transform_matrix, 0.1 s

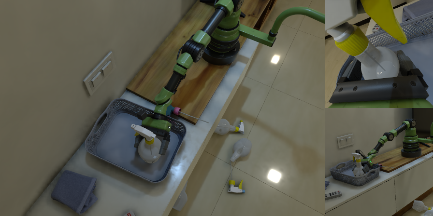R 585 -3 489, 91 24 -34, 17 -96 -22, 85. Camera 855 211 1335, -44 -26 -86, -51 86 0
matrix: 0.377 0.174 0.910 0.585 -0.138 -0.961 0.241 -0.003 0.916 -0.216 -0.338 0.489; gripper: 0.085

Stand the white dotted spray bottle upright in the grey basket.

matrix: 0.379 0.173 0.909 0.585 -0.134 -0.962 0.239 -0.002 0.915 -0.213 -0.342 0.486; gripper: 0.079
